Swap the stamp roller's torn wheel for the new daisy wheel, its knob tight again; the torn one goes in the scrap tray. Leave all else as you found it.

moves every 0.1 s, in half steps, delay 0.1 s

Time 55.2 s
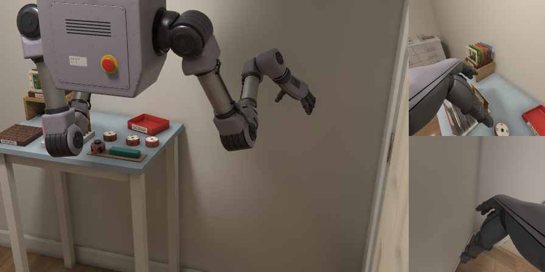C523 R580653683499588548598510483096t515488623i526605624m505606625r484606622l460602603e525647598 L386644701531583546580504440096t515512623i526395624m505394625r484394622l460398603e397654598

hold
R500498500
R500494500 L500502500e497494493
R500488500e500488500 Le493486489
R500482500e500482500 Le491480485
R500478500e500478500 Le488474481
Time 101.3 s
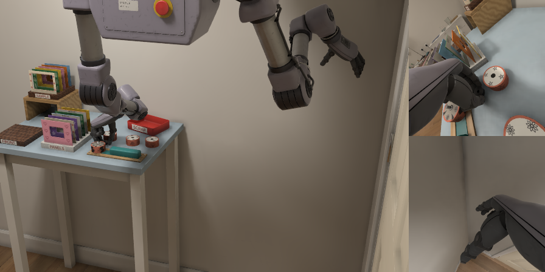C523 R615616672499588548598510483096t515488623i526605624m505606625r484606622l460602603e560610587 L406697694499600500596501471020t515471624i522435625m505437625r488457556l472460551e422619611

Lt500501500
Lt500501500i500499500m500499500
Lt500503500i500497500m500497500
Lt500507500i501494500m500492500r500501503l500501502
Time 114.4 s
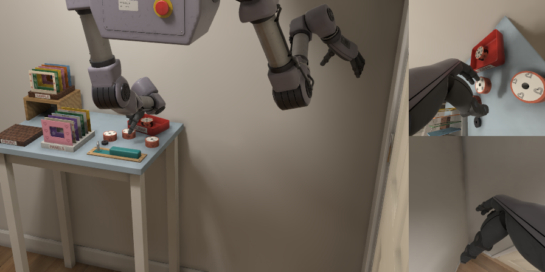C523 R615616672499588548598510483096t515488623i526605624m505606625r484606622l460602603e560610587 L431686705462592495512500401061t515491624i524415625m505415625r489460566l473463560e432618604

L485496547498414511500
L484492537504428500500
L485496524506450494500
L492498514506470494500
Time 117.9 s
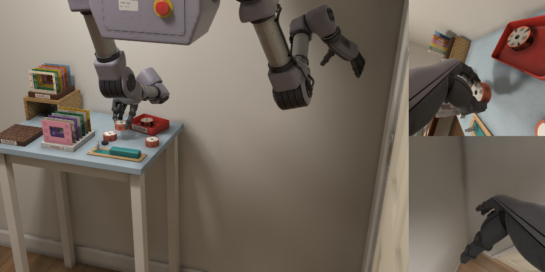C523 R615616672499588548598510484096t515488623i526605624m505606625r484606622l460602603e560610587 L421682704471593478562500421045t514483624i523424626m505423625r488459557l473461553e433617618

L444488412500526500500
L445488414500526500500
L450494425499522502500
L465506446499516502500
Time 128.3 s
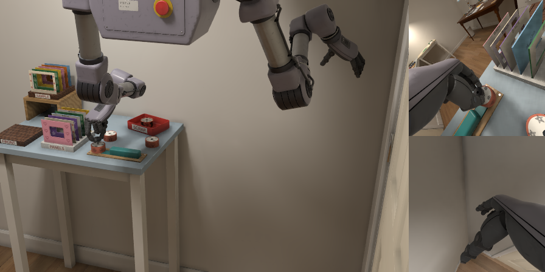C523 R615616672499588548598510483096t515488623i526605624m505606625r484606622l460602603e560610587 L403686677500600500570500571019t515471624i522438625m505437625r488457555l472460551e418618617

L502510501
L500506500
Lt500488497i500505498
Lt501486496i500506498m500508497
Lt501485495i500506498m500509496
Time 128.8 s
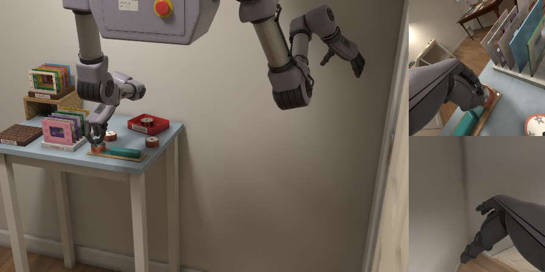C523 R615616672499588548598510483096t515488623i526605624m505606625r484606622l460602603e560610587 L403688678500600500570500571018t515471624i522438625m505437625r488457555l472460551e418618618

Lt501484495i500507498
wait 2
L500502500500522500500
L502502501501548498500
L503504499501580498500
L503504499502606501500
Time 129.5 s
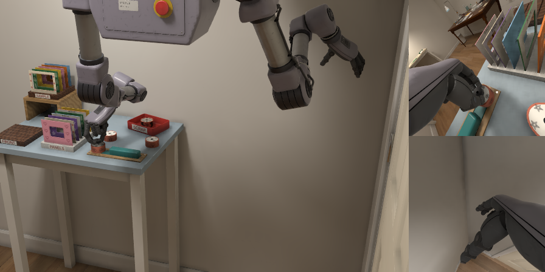C523 R615616672499588548598510483096t515488623i526605624m505606625r484606622l460602603e560610587 L403688678501600500584499554018t515470624i522438625m505437625r488457555l472460551e419618615

L503502499502618501500
L503502499502622501500
L503504499502622501500
L504502498502624501500
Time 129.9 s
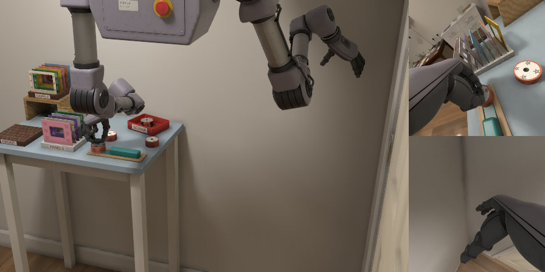C523 R615616672499588548598510483096t515488623i526605624m505606625r484606622l460602603e560610587 L403688678500600500597500475018t515470624i522438625m505437625r488457555l472460551e418619596

L504502498501624498500
L504502498501622498500
L504502498501616498500
L502502497501616498500
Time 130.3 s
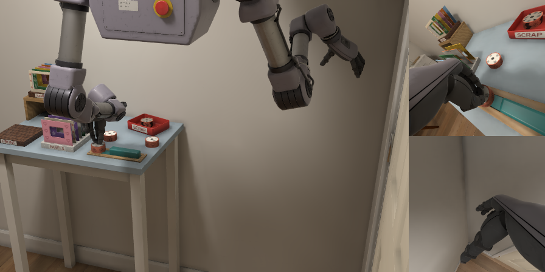C523 R615616672499588548598510484096t515488623i526605624m505606625r484606622l460602603e560610587 L404688678500600499544499410018t515470624i522439625m505437624r488457555l472460551e406615580

L502502497501608498500
L502502497501604498500
L501502498501604498500
L499502497501602498500
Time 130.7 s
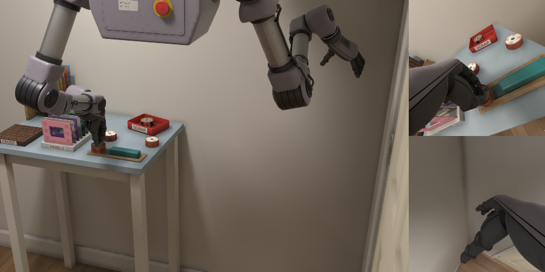C523 R615616672499588548598510484096t515488623i526605624m505606625r484606622l460602603e560610587 L404688677499600500470499405018t515471624i522439625m505437624r488457555l472460551e388610580

L499502497499604497500
L499502497498612499500
L499502497498618499500
L499502497499620497500
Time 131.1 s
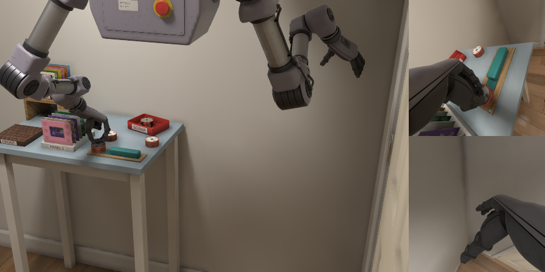C523 R615616672499588548598510483096t515488623i526605624m505606625r484606622l460602603e560610587 L404688677498600500412499453018t515471624i522439625m505437624r488457555l472460551e372604593

L499500497498620496500
L498500499497624498500
L498502499498624499500
L498502499497622501500
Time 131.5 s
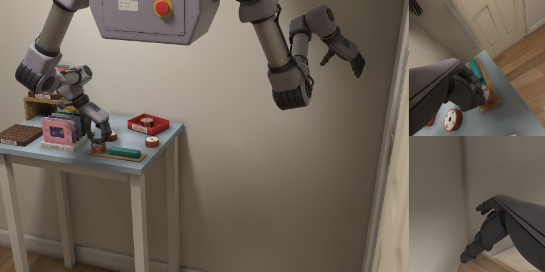C523 R615616672499588548598510483096t515488623i526605624m505606625r484606622l460602603e560610587 L403688677500600501406499535018t515471624i522439625m505437624r488457555l472460551e377607613

L500502500497620501500
L500500500497602501500
L501500498497582501500t500488497i500504499m500506498
L501500498498544503500t500496499i500501499m500502499
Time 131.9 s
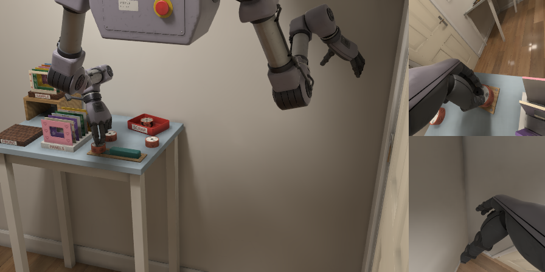C523 R615616672499588548598510483096t515488623i526605624m505606625r484606622l460602603e560610587 L403688677501600501458500591018t516471624i522439625m505437624r488457555l472460551e395612625

L503500499499512502500t500501500i500499500m500499500
L501500498499488502500
L501500498500468500500t499500500i500499500m500499500
L500500500500432500500t499500500i500499500m500499500
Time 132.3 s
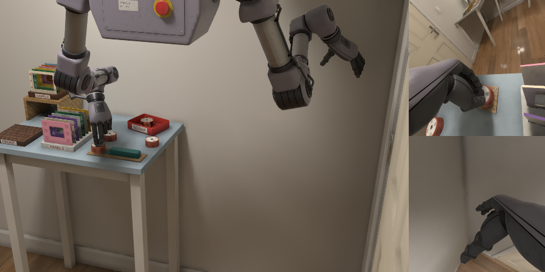C523 R615616672499588548598510483096t515488623i526605624m505606625r484606622l460602603e560610587 L403688677500600500463500593021t516473624i522437625m505436625r488457555l472460551e400613627

L502500501500400500500t500502500i500497500m500497500
L500500500500382500500t500505500i501492500m500494500r500501503l500501502
L500500500501380498500t500506500i501492500r500503506l500501504
L500500500502382497500t500503500i500495500r500502507l500501504
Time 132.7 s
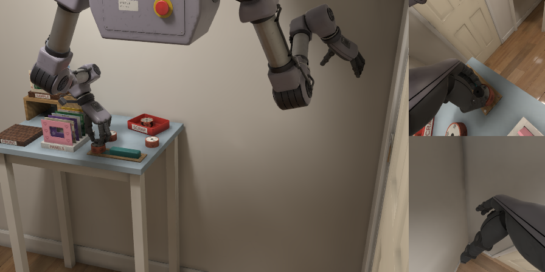C523 R615616672499588548598510484096t515488623i526605624m505606625r484606622l460602603e560610587 L403688677499600500412499548030t515476624i522431625m505431625r488458557l472461552e385610620

L500498500501380498500r500501506l500501505
L500498500501380498500t500499500m500499500r500500504l500501504
L500500500501380498500r500500503l500501504
L501500498504386498500
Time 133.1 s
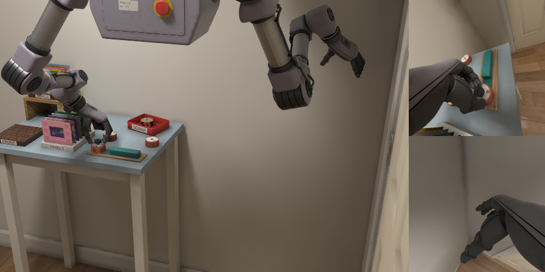C523 R615616672499588548598510484096t515488623i526605624m505606625r484606622l460602603e560610587 L403688677499600499407499464034t515478624i523428625m505429625r489460564l473462558e371604603

L503500499504394500500
L503500499504396500500
L504498500502398501500
L503498499502400501500
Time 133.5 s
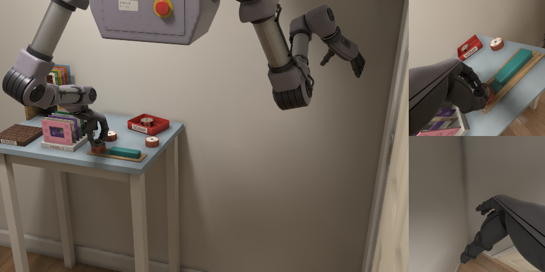C523 R615616672499588548598510484096t515488623i526605624m505606625r484606622l460602603e560610587 L403688677501600499457499410034t515478624i523428625m505429625r489460566l473463560e378606585

L503500502503400502500
L504502500502394504500
L503500502501390503500
L501498503501384503500
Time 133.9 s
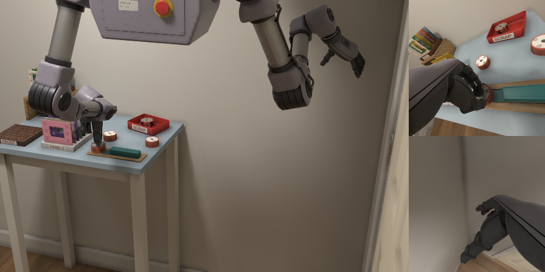C523 R615616672499588548598510483096t515488623i526605624m505606625r484606622l460602603e560610587 L404688677501600499529499404034t515478624i523428625m505429625r489460566l473463560e397612577

L501498503501382503500
L501500503501382503500
L500498504498380503500
L501498503498380503500t500499500
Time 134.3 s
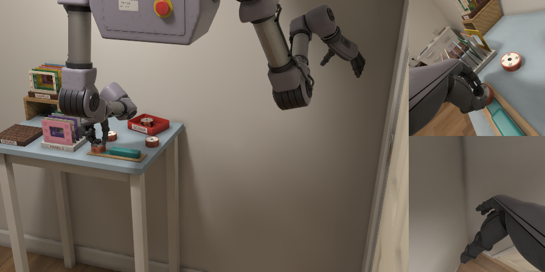C523 R615616672499588548598510483096t515488623i526605624m505606625r484606622l460602603e560610587 L404688677502600501591499458034t515478624i523428625m505429625r489460566l473463560e414617586

L501498503499380502500
L499498502497380501500t500494499i500502500m500502500r500500499l500500499
L496496502497380501500t500498500r500500501l500499500
L499496502496386502500t500497500i500505500m500505500l500499500
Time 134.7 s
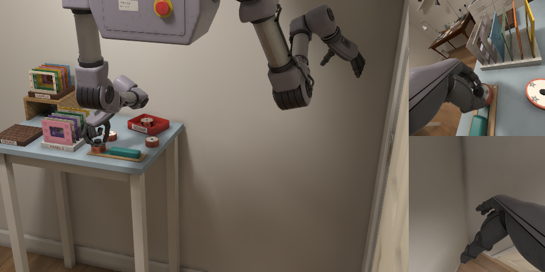C523 R615616672499588548598510483096t515488623i526605624m505606625r484606622l460602603e560610587 L404688678501600502591498541030t515474624i523429625m505430625r489459565l473463559e420619606

L498498499496410502500t500495501i499508501m500507501l500500501
L500498500496440500500t500491500i499510500m500509500l500501500
L500498500498466499500t500499500i500500499m500499500r500500499
L500498500498488499500t501494497i500501498m500501498r500500498l500500498
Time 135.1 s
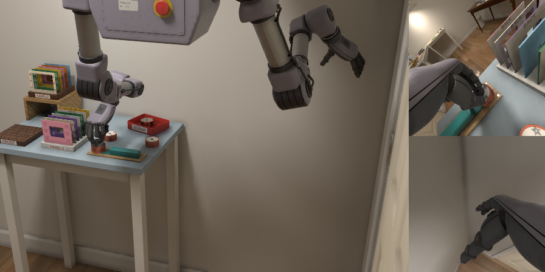C523 R615616672499588548598510483096t515488623i526605624m505606625r484606622l460602603e560610587 L404688678500600500554500584021t515471625i522436626m505436626r489460566l473462560e417617621

Lt502487495i500503498m500504497r500500497l500500497
Lt502486495i500506498m500507497r500500497
Lt502487496i499508498m500508497r500500497l500500498
Lr500500497l500500498
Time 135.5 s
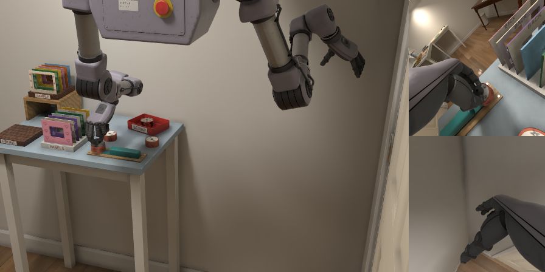C523 R615616672499588548598510483096t515488623i526605624m505606625r484606622l460602603e560610587 L404688677500600500552500585019t515469623i522434625m505435625r489459563l473463557e417617622

Lt501488497r500500497l500500498
Lr500500497l500500498
L500500500500504500500r500499497l500499498
L502500501500522500500
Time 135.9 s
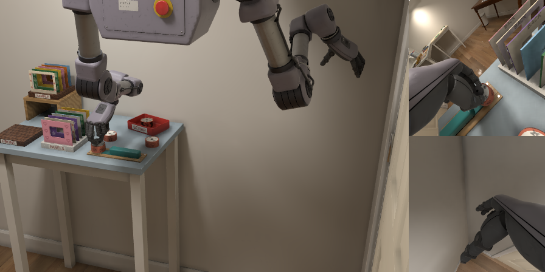C523 R615616672499588548598510483096t515488623i526605624m505606625r484606622l460602603e560610587 L404688678500600500552500585019t515470624i522435625m505436624r489459559l473462554e417617622

L502500501500544500500t501486496r500499498l500499498
L501500498500574500500
L501500498500600500500
L502502497502616501500r500499499l500499499
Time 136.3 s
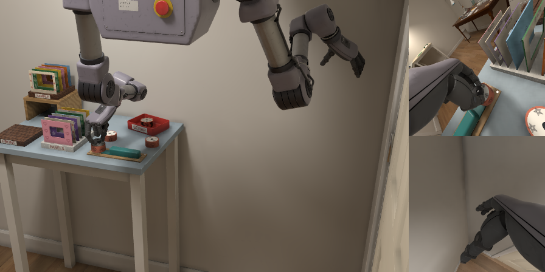C523 R615616672499588548598510483096t515488623i526605624m505606625r484606622l460602603e560610587 L404688678501600500581500558019t515469624i522435625m505436624r488458557l473461552e419618617

L501500498502616501500
L499500497502618501500
L498500499502616501500
L499500497503616499500
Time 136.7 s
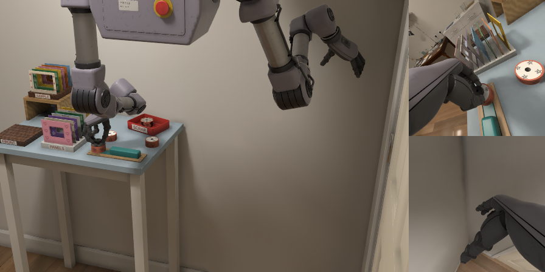C523 R615616672499588548598510483096t515488623i526605624m505606625r484606622l460602603e560610587 L404688677500600499598500480019t515469624i522435625m505436624r488457556l472460551e419619597

L499498497501618498500
L498498499501616498500
L500498500503618499500
L499498497503610499500
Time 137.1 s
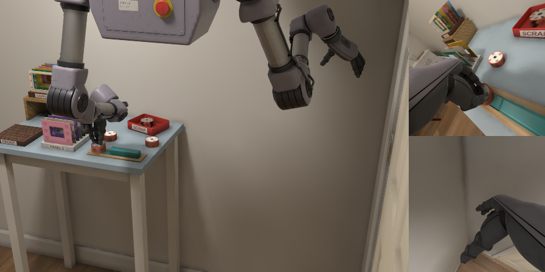C523 R615616672499588548598510484096t515488623i526605624m505606625r484606622l460602603e560610587 L404688677500600499551499414019t515469624i522435625m505436624r488457556l472460551e407615581

L498498499501606498500
L499498502501602498500
L499498502502602497500
L498498499499602497500
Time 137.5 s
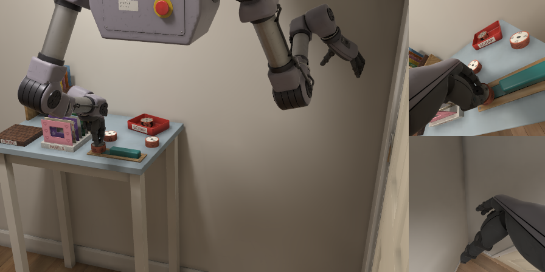C523 R615616672499588548598510484096t515488623i526605624m505606625r484606622l460602603e560610587 L404688677499600500478500402019t515469624i522435625m505436624r488457556l472460551e390610579

L497498501499602497500
L499498502499604497500
L499498502498610499500
L501498503498616499500
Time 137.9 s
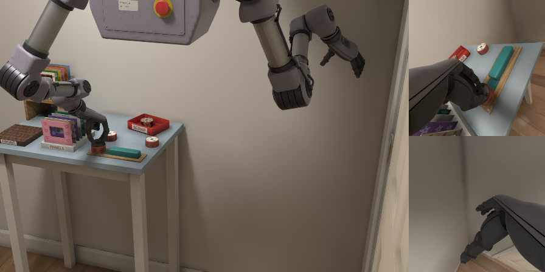C523 R615616672499588548598510483096t515488623i526605624m505606625r484606622l460602603e560610587 L403689677499600501418499442019t515469624i522435625m505436624r488457556l472460551e373604591

L502498501497616498500
L502496501497618498500
L502498501497618498500
L501498503498616499500
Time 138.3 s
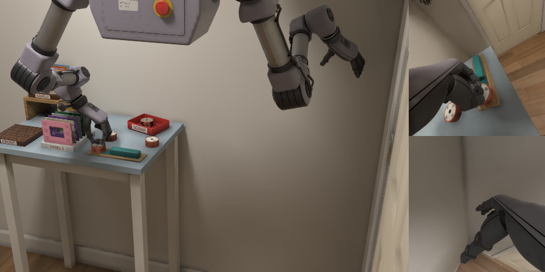C523 R615616672499588548598510483096t515488623i526605624m505606625r484606622l460602603e560610587 L403688677499600501402499521019t515469624i522436625m505436624r488457556l472460551e375606610

L502498501497616501500
L502498501496612502500
L503498502496598502500
L503498499496576502500t501490497i500504499m500504498
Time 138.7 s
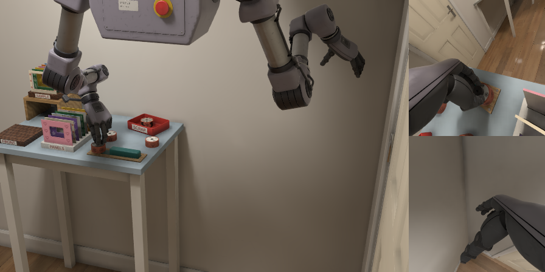C523 R615616672499588548598510483096t515488623i526605624m505606625r484606622l460602603e560610587 L403688678501600501447499585019t515470624i522436625m505436624r488457556l472460551e392612624

L501498498497540501500t500497500i500501500m500501500
L501498498499508502500t500501500i500499500m500499500
L500498500499484502500
L500500500499462502500m500499500
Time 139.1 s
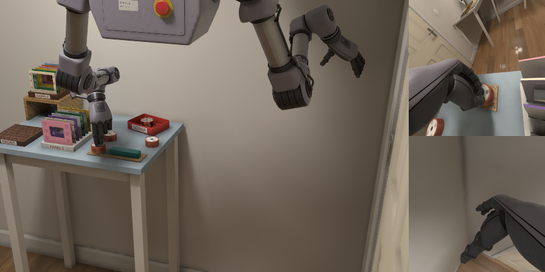C523 R615616672499588548598510483096t515488623i526605624m505606625r484606622l460602603e560610587 L403688677500600501468500595022t516471624i522434625m505435625r488457556l472460551e401613628

L498500499500428500500t499500500i500499500m500499500
L499500497500398500500t500503500i500497500m500497500
L498500496500384500500t500504500i500496500m500497500
L499500497501380498500t500504500m500497500r500500501l500500501
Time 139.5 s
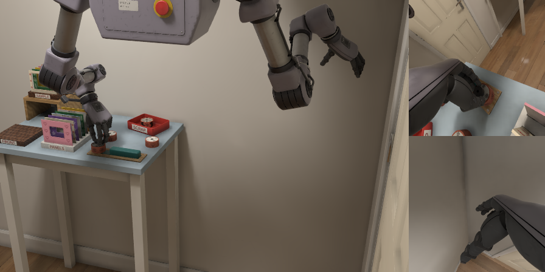C523 R615616672499588548598510484096t515488623i526605624m505606625r484606622l460602603e560610587 L403688677499600500423499563026t515473624i522432625m505433625r488457556l472460551e390611623

L501498498501380498500t500503500m500498500r500502505l500501504
L501498498501378498500m500498500r500503506l500501504
L501500498502378497500r500502507l500501505
L501500498502380497500t500501500i500499500l500501504
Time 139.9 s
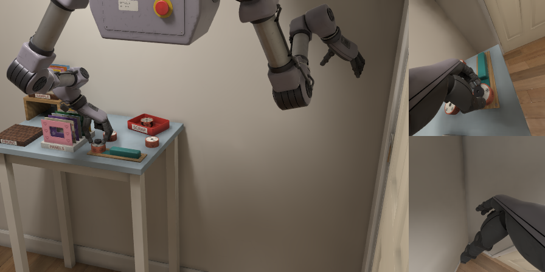C523 R615616672499588548598510484096t515488623i526605624m505606625r484606622l460602603e560610587 L403688677499600499401499483032t515477624i523430625m505430625r489460561l473461555e373605607

L501500498503388499500r500500503l500501503
L503500499503392499500r500500502
L504500498503398499500l500500501
L503498499502400501500
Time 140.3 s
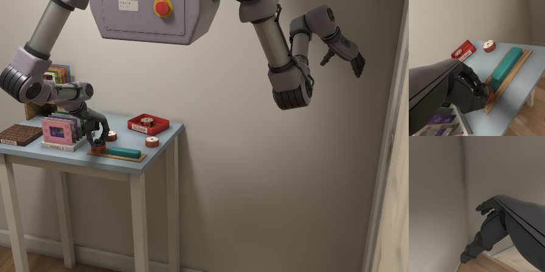C523 R615616672499588548598510484096t515488623i526605624m505606625r484606622l460602603e560610587 L403688677501600499443499418033t515477624i523429625m505429625r489460566l473462559e375605588

L504498500502398501500
L503500502503400502500
L503500502502400504500
L503500502501394503500
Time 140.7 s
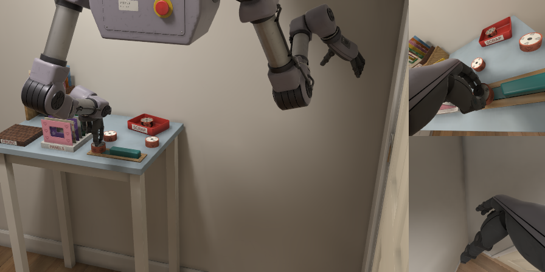C523 R615616672499588548598510483096t515488623i526605624m505606625r484606622l460602603e560610587 L404688677501600499511499401033t515477624i523429625m505429625r489460566l473462559e392611578

L501500503501386503500
L501500503501380503500
L501500503501378503500
L501498503499380502500
